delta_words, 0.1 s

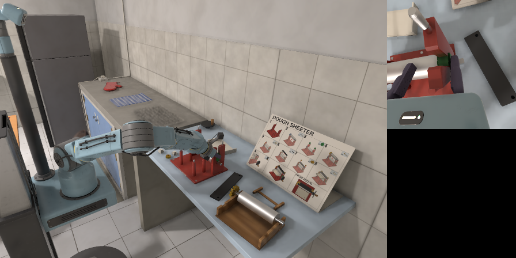R 124 638 1018, 64 64 43, 56 -1 -83, 70. Base. Camera 752, 0 44 90, 100 -1 0

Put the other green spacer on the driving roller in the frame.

R left 1 near 1 tipaway 0 open 1 B500500500
